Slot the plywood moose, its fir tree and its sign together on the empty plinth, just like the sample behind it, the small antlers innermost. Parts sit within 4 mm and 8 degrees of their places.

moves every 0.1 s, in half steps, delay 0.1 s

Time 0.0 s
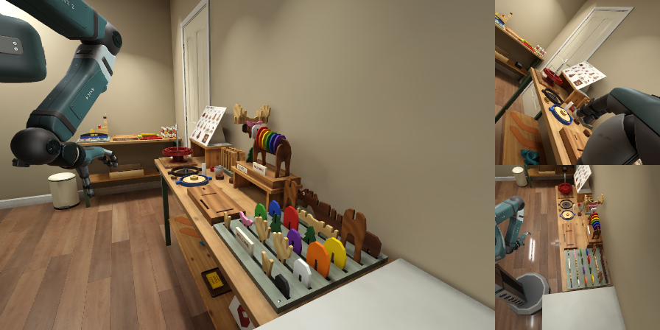C515 R394557418500588547510453588096t515488623i524605624m506606625e399461431

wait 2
Ri501500500
Ri502500500m501500500
Rm502500500
Rm502500500
hold
Ri501500500
hold
Rt500501500i500499500m500499500
R512502496500506500500t500511501i500485501m500488500
R532504490497514501500t500513501i500485501
R554506482496522500500t500514501i500487500m500488500
R570508475496530500500t500513500i500489500m500488500
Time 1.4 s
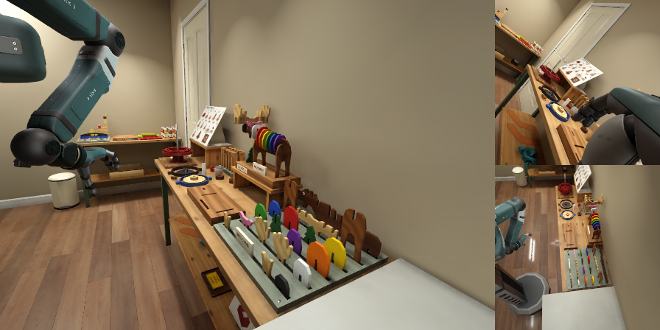C515 R398558417503589546516455588079t515499624i524591625m506596625e407463430

R576508473494534501500t500513500i500488500m500488500
R580510470494536501500t500512500i500488500m500488500
R581510469494538501500t500511500i500488500m500488500
R582510467493538503500t500510500i500488500m500488500
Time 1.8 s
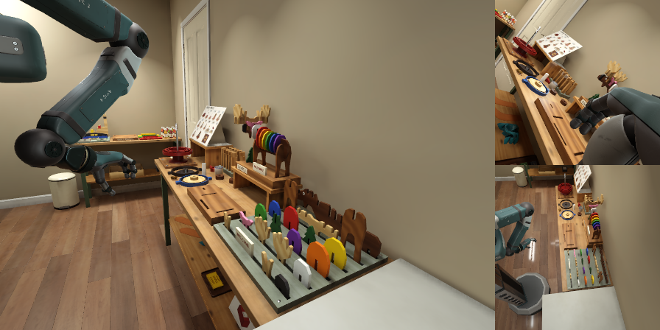C515 R415560411514591540539458582050t515514625i524577625m506581625e428463423

R582510467493538503500t500509500i500495500m500488500
R585510466493538503500t500508500i500495500m500495500
R587510463493536503500t500503500m500495500
R588510461493536503500i500499500m500499500
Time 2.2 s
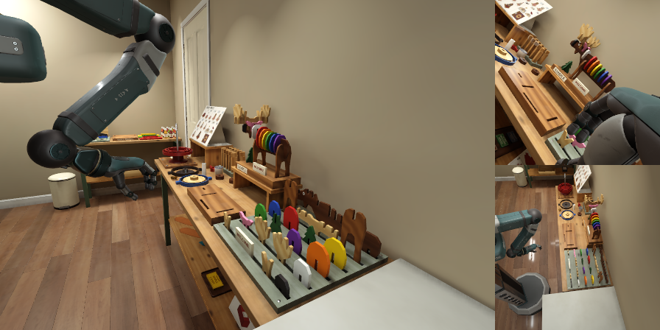C515 R434563403521593531562463569029t515525625i524568626m506569626e449460410

R592512459493536503500t500505499i500497499m500496499
R594514455492536505500t500501500i500499500m500499500
R596512452494536506500t500505499i500497499m500497499
R596512449494534506500t500500501i500501500m501500500
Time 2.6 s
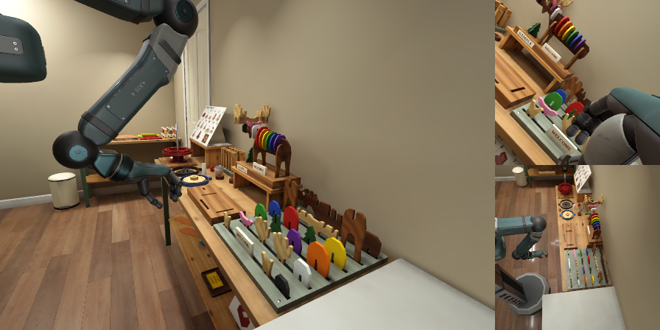C515 R454566394525595520580469552024t515527624i524566625m506566625e465452393

R595512447494532506500t500499500m500501500
R595514447495530508500t500499500
R594514445495528508500
R593512443496526507500
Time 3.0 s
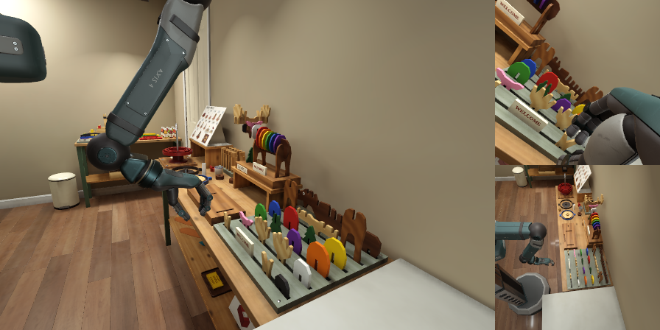C515 R474569383523597511591475532024t515527624i524566625m506567625e473444376

R591512439496524507500
R590514436496522510500
R588514435496522510500
R587514434497520508500
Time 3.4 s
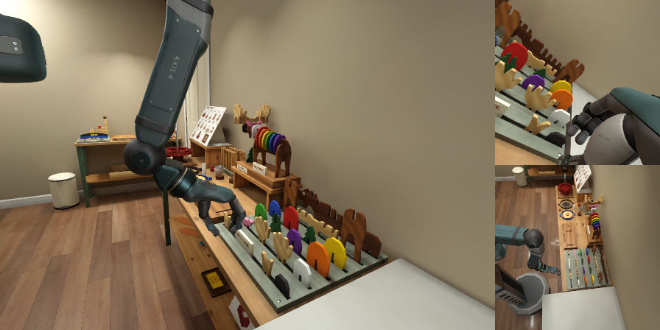C515 R494572370518598505597482516024t515528624i524566625m506567625e477439361

R586516431497520508500
R585516429498518511500
R582514426498518511500
R579514424499516509500
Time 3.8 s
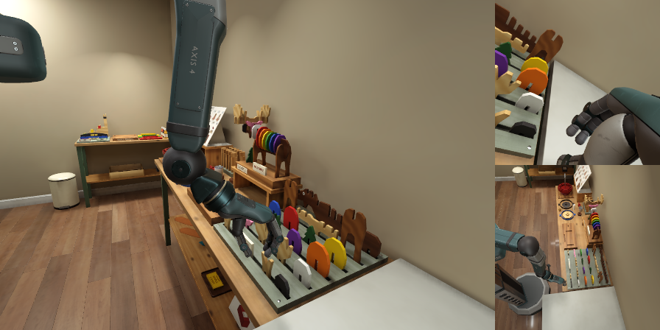C515 R513576355511599501599489502024t515528624i524566625m506567625e478439348

R575516422499516509500
R573516421499514509500
R567516424499512509500
R555512431499512509500
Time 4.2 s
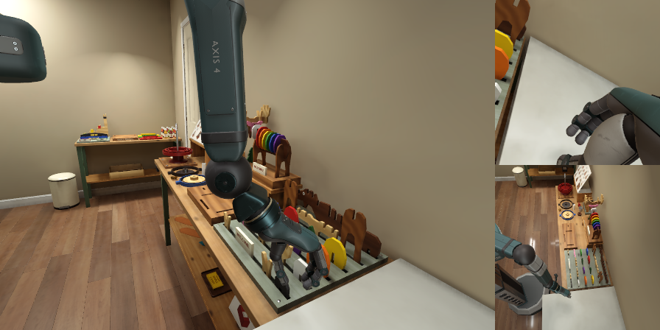C515 R529580338503600500599497490024t515528624i524566625m506567625e478443338

R535508451
R516502479500504500500
hold
R498500499500500500500
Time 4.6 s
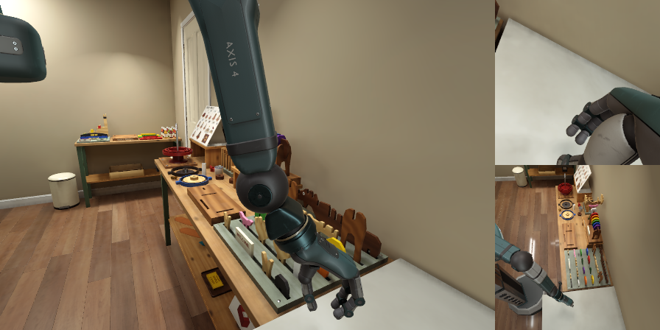C515 R536581331500600500599500485024t515528624i524566625m506567625e478445335

hold
hold
B500500504
B501500513
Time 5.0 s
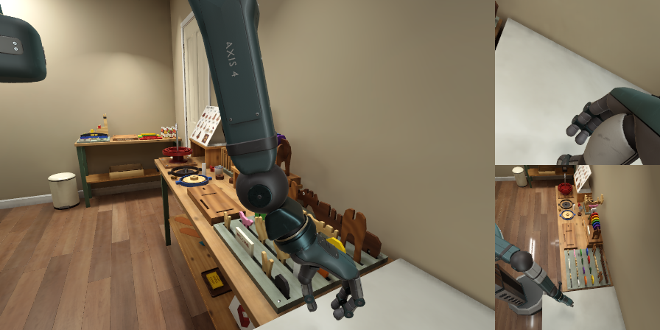C515 R535581330500600500599500486024t515528624i524566625m506567625e477445335

B503500526
R501500503 B504500539
B505500550
R499500502 B505500560
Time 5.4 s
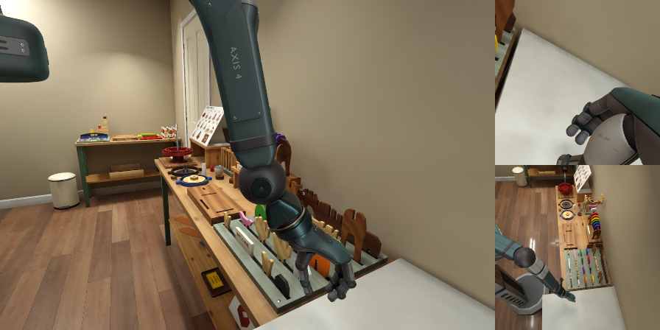C515 R536581345500600500600500495024t515528624i524566625m506567625e478446347

B506500567
R499498501 B507500571
B507500574
B507501575
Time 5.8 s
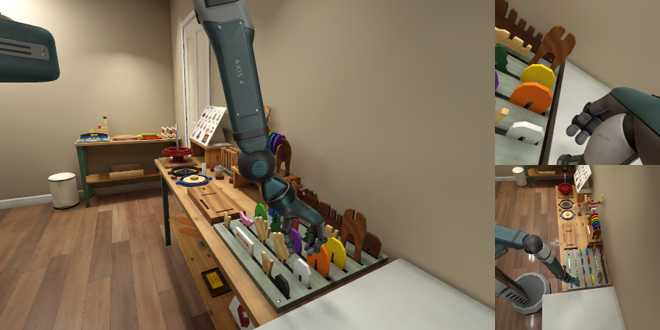C515 R532581379500600500599500515024t515528624i524566625m506567625e475445369

B507501574
B507500569
B506500562
B505500554
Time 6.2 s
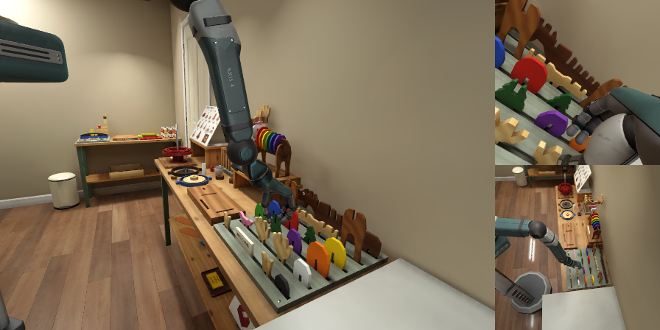C515 R521581413500600500593500536024t515528624i524566625m506567625e467445390

R500500500 B504500545
B503500533
R500500500 B502500520
R502500499
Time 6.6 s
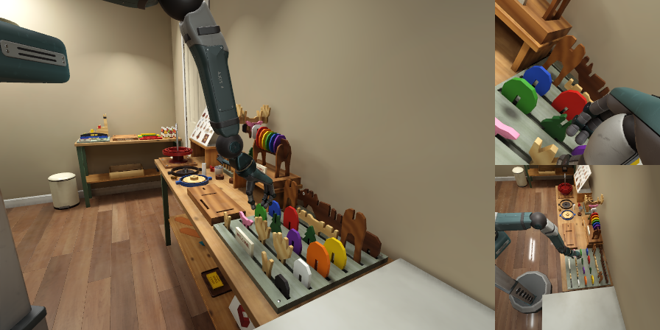C515 R511581431500600500588500548024t515528624i524566625m506567625e462445400

R501500497
hold
hold
hold
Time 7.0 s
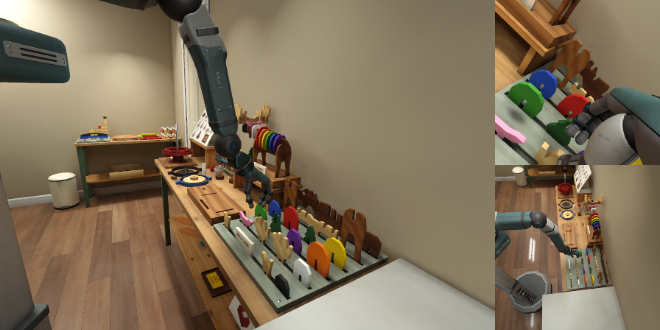C515 R511581431500600500588500548024t515528624i524566625m506567625e462445400

hold
hold
Re499500498
R500498500e497498499
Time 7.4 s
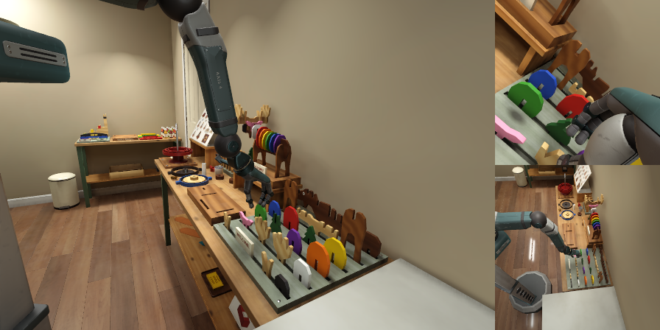C515 R511581431500600500588500548024t515528624i524566625m506567625e462445400

Re499500498
Re497498499
Re499500498
Re497500499
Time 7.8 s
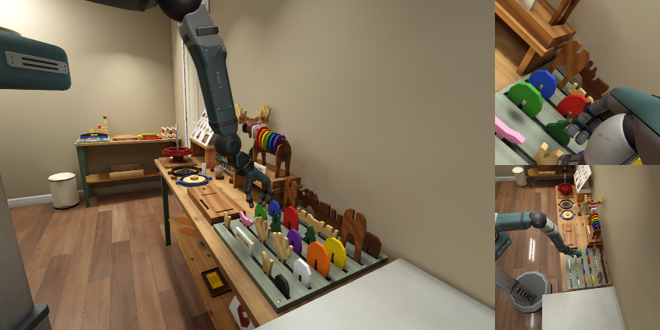C515 R511581431500600500588500548024t515528624i524566625m506567625e462445400

Re496500500
Re497500497
Re495500498
Re494500496
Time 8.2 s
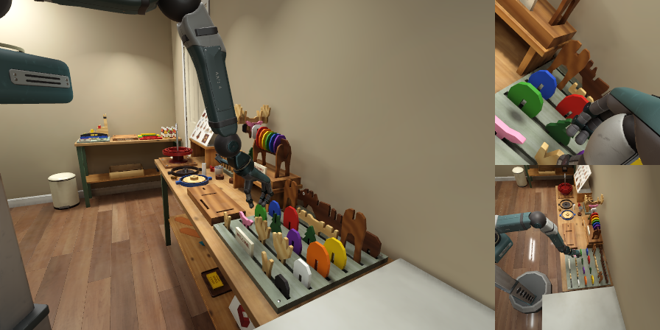C515 R511581431500600500588500548024t515528624i524566625m506567625e461446399

Re492502497
Re492502495
R500498500e492502495
Re492502495
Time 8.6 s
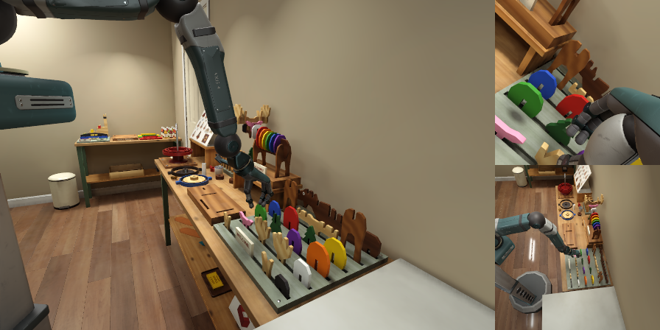C515 R511581431500600500588500548024t515528624i524566625m506567625e459446398

Re492504495
Re490504495
Re489504493
Re489506493
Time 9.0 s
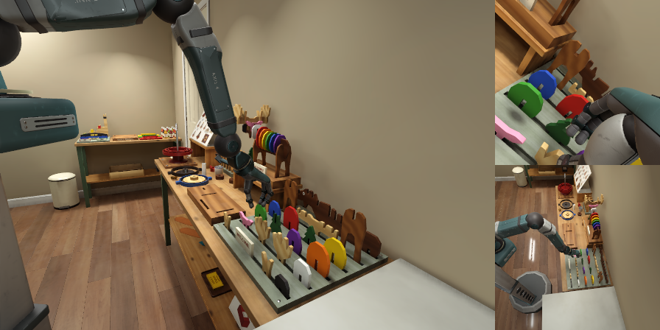C515 R511581431500600500588500548024t515528624i524566625m506567625e457447397

Re489506493
Re489506493
R500500500e487506494
Re486508492
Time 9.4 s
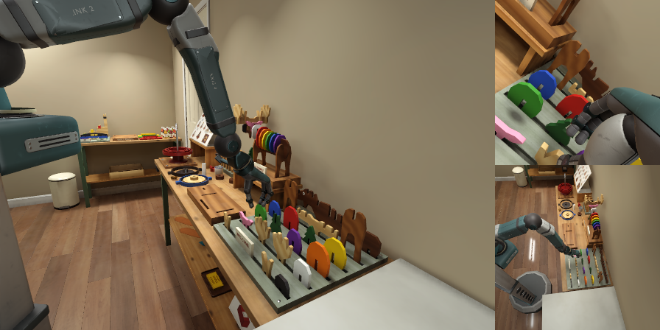C515 R511581431500600500588500548024t515528624i524566625m506567625e455449396

Re486508492
R500500500e486508492
Re486510492
Re486508492
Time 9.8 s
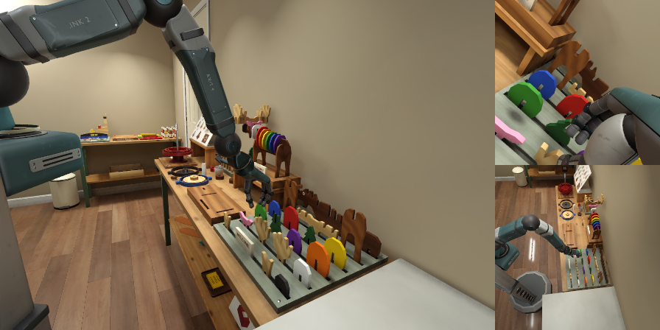C515 R511581431500600500588500548024t515528624i524566625m506567625e452450394

R500500500e490506495
Re494506496
hold
R500502500e497504499
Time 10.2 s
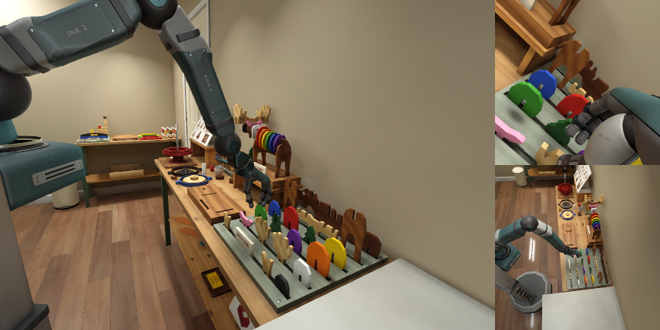C515 R511581431500600500588500548024t515528624i524566625m506567625e450451393

hold
hold
hold
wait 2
R500500500
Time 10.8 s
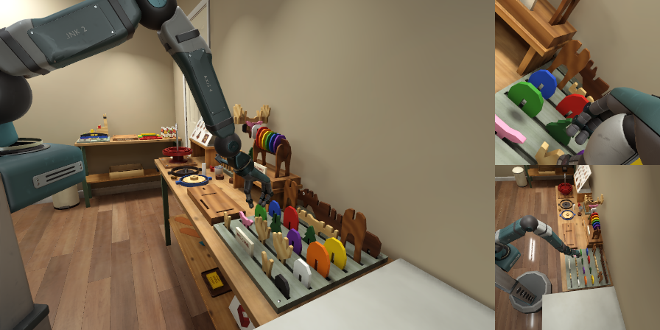C515 R511581431500600500588500548024t515528624i524566625m506567625e450452393

Re497502499
Re494504496
Re492504495
R500498500e492504495
R500498500e489506493
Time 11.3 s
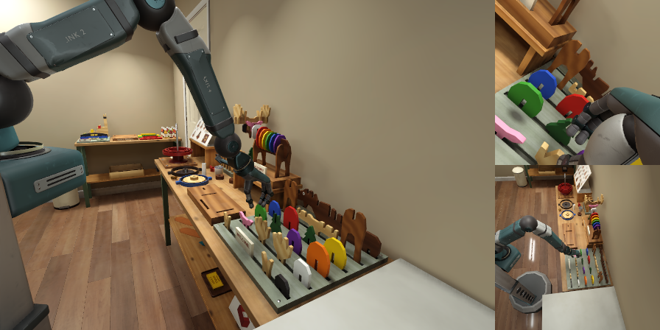C515 R511581431500600500588500548024t515528624i524566625m506567625e448453392

Re487508494
Re486510492
R500498500e484510491
Re484512491
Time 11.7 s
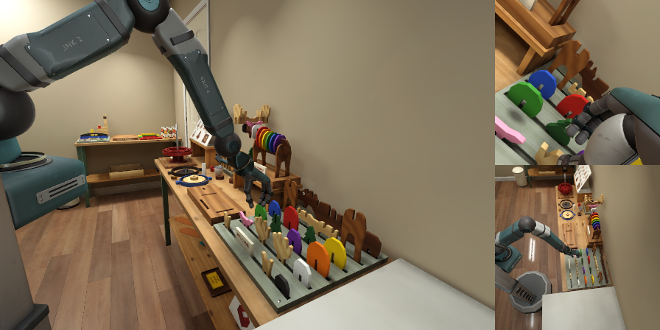C515 R511581431500600500588500548024t515528624i524566625m506567625e445455390

Re481512490
Re481516490
Re479516489
Re479518489
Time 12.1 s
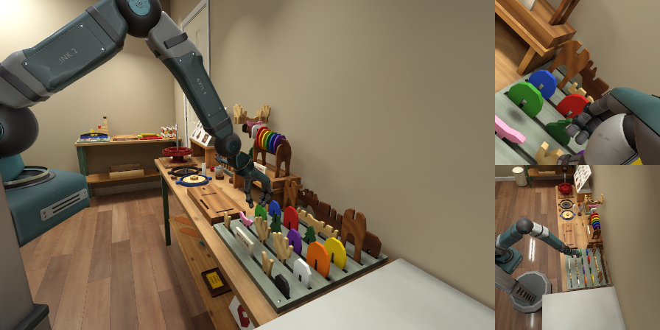C515 R511581431500600500588500548024t515528624i524566625m506567625e441458388

Re479518489
Re479518489
Re479520489
Re479522489
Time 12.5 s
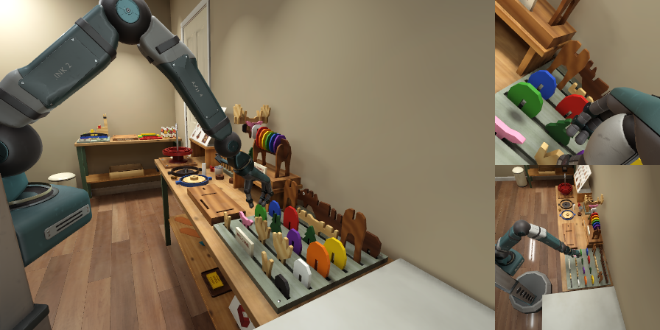C515 R511581431500600500588500548024t515528624i524566625m506567625e436462385

Re479522489
Re479522489
R500500500e481524488
Re481524488
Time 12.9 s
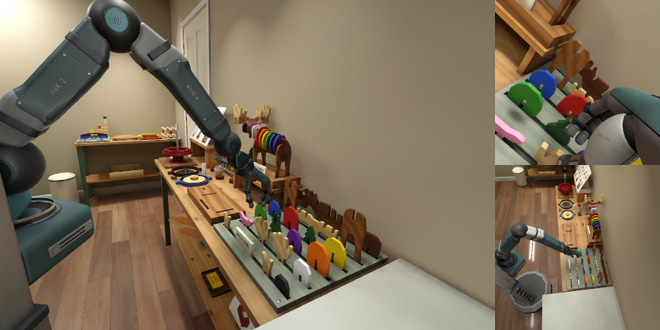C515 R511581431500600500588500548024t515528624i524566625m506567625e432467383

Re481524490
Re481524490
Re481524490
Re486522492
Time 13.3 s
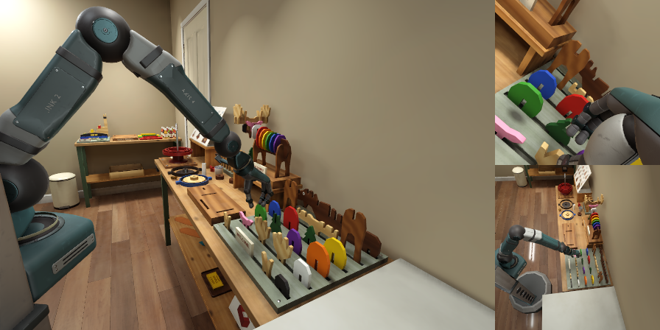C515 R511581431500600500588500548024t515528624i524566625m506567625e428472381

R500500500e489518493
R500502500e492514497
Re494512496
hold
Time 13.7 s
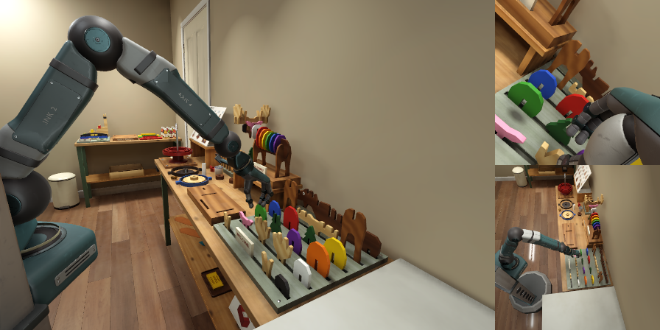C515 R511581431500600500588500548024t515528624i524566625m506567625e425476379

R500502500
hold
hold
hold
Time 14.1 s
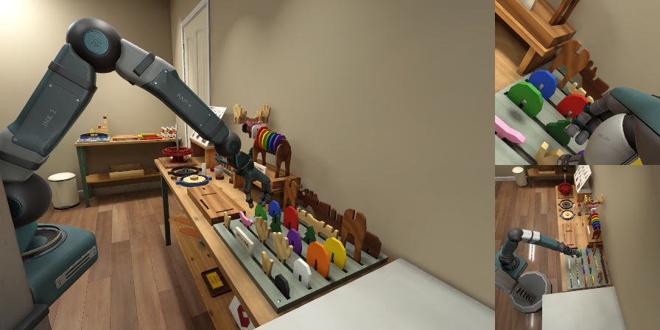C515 R511581431500600500588500548024t515528624i524566625m506567625e425476379

R521502509
R543504518
R562510523
R568518528500500500500
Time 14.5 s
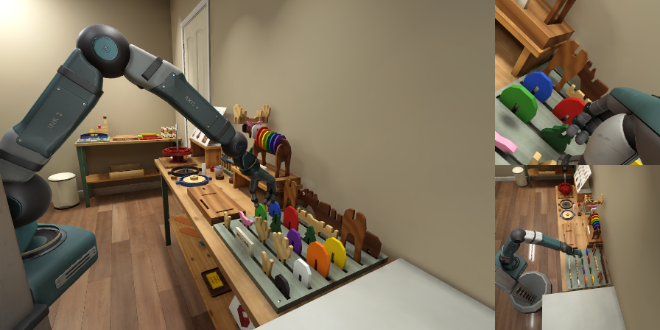C515 R519582434500600500588500548024t515528624i524566625m506567625e431480382

R560538524
R545560517
R524568508
R507568502
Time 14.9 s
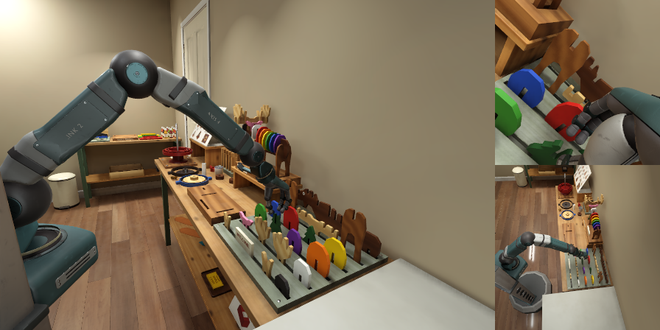C515 R529594438499600499588501548024t515528624i524566625m506567625e442490387

R500556500501500497500
R500542500
R500522500
hold
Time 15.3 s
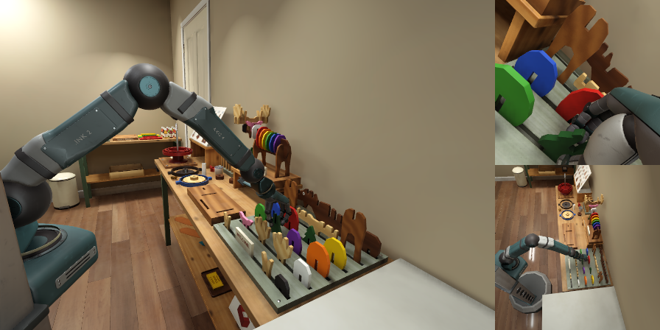C515 R529603438500600500588500548024t515528624i524566625m506567625e445494389

hold
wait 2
Rt500505500i500496500m500496500
hold
Ri500496500m500495500
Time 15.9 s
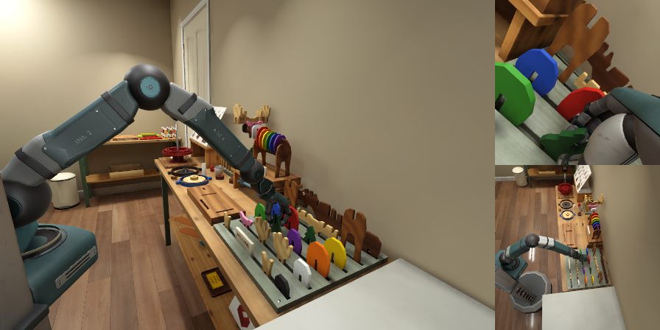C515 R529603438500600500588500548018t515531624i524564625m506564625e445494389

Rt500504500i500496500m500495500
Ri500496500m500495500
Rt500503500i500496500m500495500
Rt500504500i500496500m500495500
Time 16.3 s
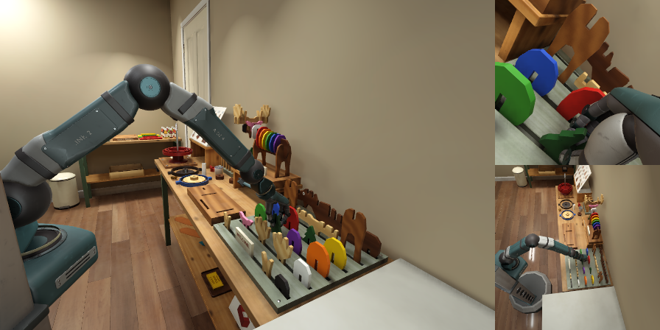C515 R529603438500600500588500548009t515535624i524559625m506558625e445494389

Ri500496500m500495500
Rt500499500i500495500m501500500
Rt500503499i500499500m500499499
Rt500508497i499499499m500497498
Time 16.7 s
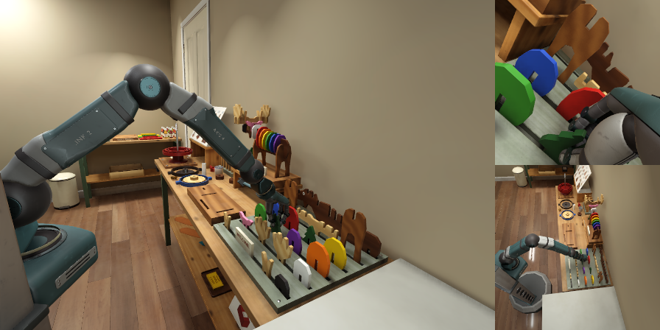C515 R529603438501600500588500548007t515534625i524556626m507556626e445494389

Rt501513496i499498498m499495497
Rt501511497
Ri499495498
Rm500495498
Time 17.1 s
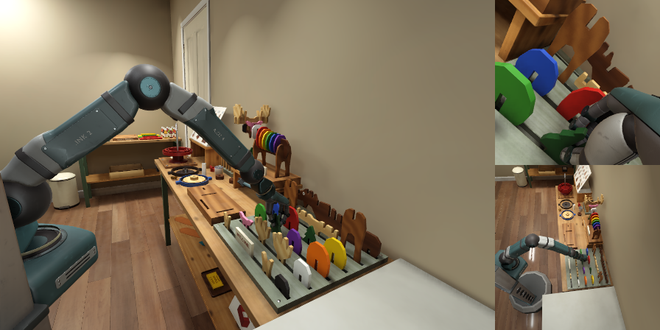C515 R529603438500600500588500548005t516537624i524557625m506556625e445494389

hold
hold
hold
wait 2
R500490500
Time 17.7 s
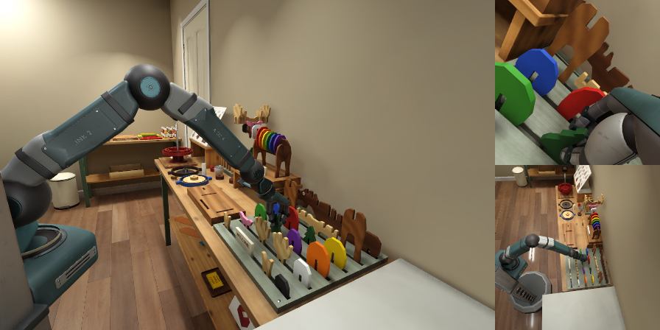C515 R529603438500600500588500548005t516537624i524557625m506556625e445494389

R500470500
R499444498
R496422495
R492408486501502502500
